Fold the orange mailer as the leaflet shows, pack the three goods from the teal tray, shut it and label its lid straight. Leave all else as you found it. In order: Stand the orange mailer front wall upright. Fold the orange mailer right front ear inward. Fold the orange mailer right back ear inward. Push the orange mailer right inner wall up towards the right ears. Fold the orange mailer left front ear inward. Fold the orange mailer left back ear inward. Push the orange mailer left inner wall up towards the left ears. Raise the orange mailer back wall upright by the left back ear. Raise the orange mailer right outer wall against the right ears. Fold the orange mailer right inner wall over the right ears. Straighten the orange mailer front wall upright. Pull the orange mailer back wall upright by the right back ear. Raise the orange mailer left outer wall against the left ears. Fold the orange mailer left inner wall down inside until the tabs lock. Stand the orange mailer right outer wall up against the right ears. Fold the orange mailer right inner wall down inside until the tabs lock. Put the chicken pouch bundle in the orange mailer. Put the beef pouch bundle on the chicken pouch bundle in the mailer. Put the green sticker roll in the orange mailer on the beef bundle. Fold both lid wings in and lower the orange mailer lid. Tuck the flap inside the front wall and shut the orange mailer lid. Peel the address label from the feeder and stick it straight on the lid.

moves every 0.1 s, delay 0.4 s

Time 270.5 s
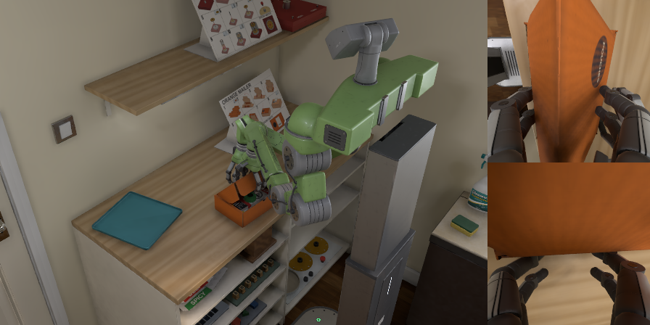C536 R492832676491599490433486427070t519457647i518543647m482543646r482458646e565776644 L503812644492599508428489568087t518555647i518452647m482453647r482552646e534769569

L501501498501500502500t500493501i500511500m500512500r500487501
L504498496506500506500t500502501i500497501m500498502r500498502
L507497493508500509500t500512500i500481501m500481501r500512501
L508496491507500508500t500515499i500475499m500475499r500519499
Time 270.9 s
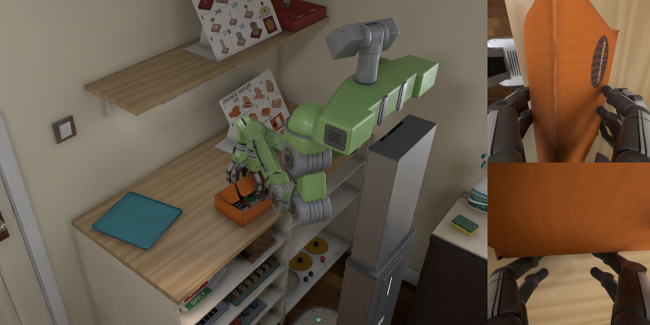C536 R492832676491599490433486427070t519457647i518543646m482543646r482458646e565776644 L503812644493600507428491568093t518557647i518449647m482449647r482554647e534769570

L508495492505500505500t500512498m500479497r500516498
L507496493m500489498
L507496494501500501500m500497499r500503499
L507496494m500501500
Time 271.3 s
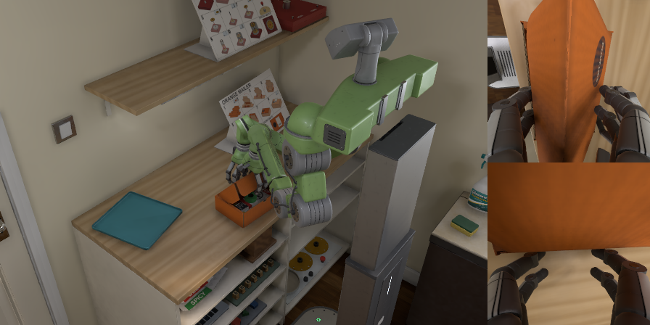C536 R492832676491599490433486427070t519457647i518543646m482543646r482458646e565776644 L504811643484598515429478567101t518561648i518444649m482444649r482557649e538772562

L507496493t500499500
L507496493t500499500
L506496494
L505496495
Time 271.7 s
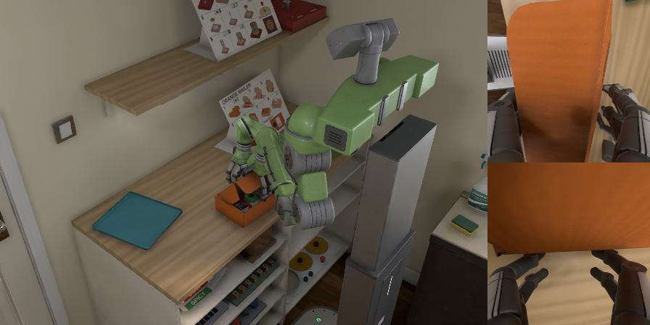C536 R492832676491599490433486427070t519457647i518543646m482543646r482458646e565776644 L507809640481596518430473566123t518570647i518431647m482430646r482569647e540773558

L504495496498500499500
L503495497497500497500
L502496498497500497500
L501497499
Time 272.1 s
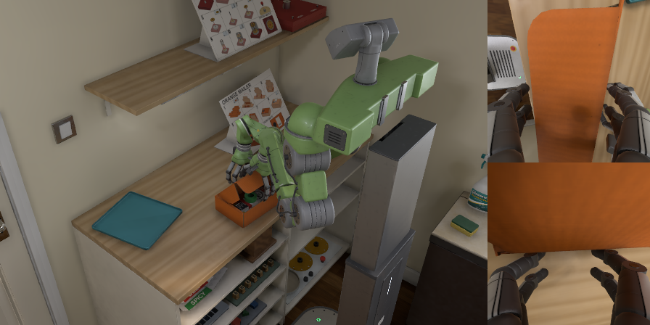C536 R492832676491599490433486427070t519457647i518543646m482543646r482458646e565776644 L509808638481596518430473566122t518569647i518431647m482431646r482569646e540773556

hold
hold
hold
hold
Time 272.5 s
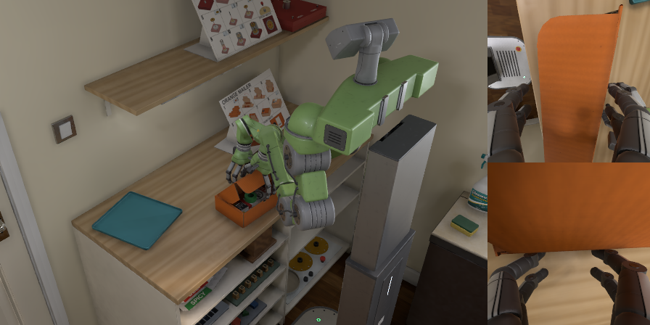C536 R492832676491599490433486427070t519457647i518543646m482543646r482458646e565776644 L510806637483597515429477567122t518569647i518431647m482431646r482569646e540771557

L501500499
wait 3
L501500499497501497500t500495500i500504500m500505500r500494500
R502499499500501500500 L501500499494501494500t500490500i500510500m500511500r500489500
L500499499493501492500t500494500i500511499m500512500r500492500
R502500499 L500500499493501492500t500504500i500511499m500512500r500503500
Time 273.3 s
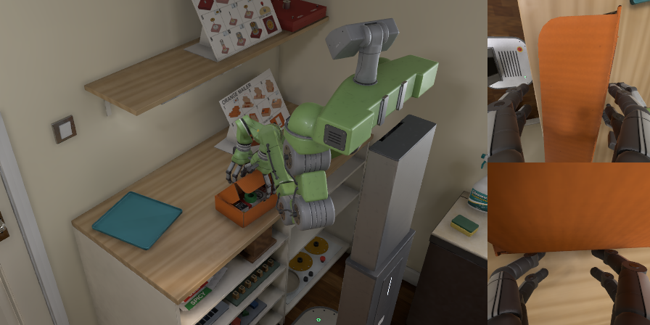C536 R492832676491599490433486427070t519457647i518543646m482543646r482458646e565776644 L511806637484598515429478567122t518569647i518431647m482431646r482569646e540771557

R502499499500501500500 L500501500491501491500i500509500m500505500
R503499498 L500502501489500490500m500505500
R503499498500502500500 L498503502491500491500t500493501i500508501m500508501r500488502
R503500498 L497505502494500494500t500490501i500508500m500509500r500485502
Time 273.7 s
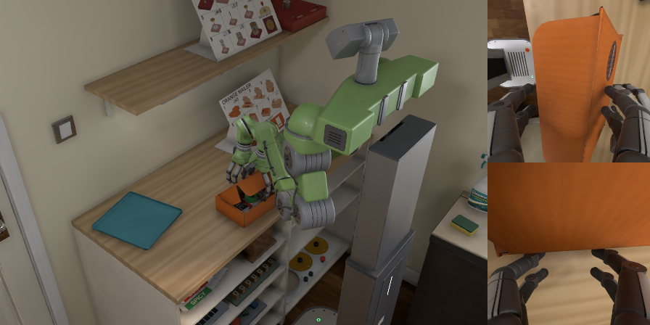C536 R492832676491599490432486428070t519457647i518543646m482543646r482458646e565776644 L511806637492599507429489569104t518562647i518442647m482442647r482561646e538767563

L497509503498500498500t500490502i500510501m500510501r500484503
L496514503501500501500t500490502i500513501m500513501r500484503
L496517502503500503500t500491502i500515500m500515500r500484503
L497517502503500504500t500491502i500513500m500513500r500484503
